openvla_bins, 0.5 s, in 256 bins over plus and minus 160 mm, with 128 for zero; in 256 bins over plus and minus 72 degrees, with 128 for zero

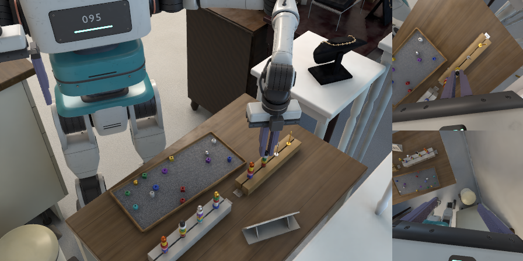R -378 -55 866, 0 70 72, -95 22 -21, 128. L 194 55 1159, 0 69 72, 99 -8 8, 12. Camera 966, 0 -70 -72

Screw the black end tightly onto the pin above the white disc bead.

128 128 128 128 128 128 255 128 128 128 128 128 128 54
